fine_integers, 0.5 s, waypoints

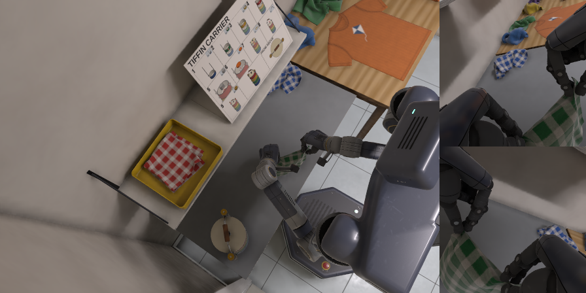R 302 -101 177, 12 18 -98, 96 -28 7, 0, tips 15 38 125, 24 51 126, 6 54 124, -10 43 56, -22 42 51. L 381 -10 180, -14 -18 -97, -57 82 -7, 0, tips 16 -38 126, 18 -52 126, 8 -50 125, -10 -43 56, -22 -42 51. Base. Camera 204 371 1484, 29 -21 -93, -82 -56 -13
30156,-10138,17657,-24361,-18440,-3114,0,1520,3763,12494,2407,5127,12597,611,5381,12435,-1046,4287,5588,-2197,4173,5107,38127,-976,17966,8754,-28102,1924,0,1575,-3751,12611,1842,-5154,12583,809,-5000,12496,-1004,-4311,5586,-2188,-4189,5103,0,0,0

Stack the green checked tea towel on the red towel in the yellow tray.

32318,-10677,19471,-22366,-20427,-3366,0,1745,6129,11514,1995,3725,11988,547,4530,12018,-1067,4320,5564,-2156,4171,5111,38117,-53,19690,11499,-27279,2423,0,1794,-6609,11432,1921,-3606,11914,553,-4004,11951,-1016,-4339,5568,-2151,-4188,5102,0,18,0
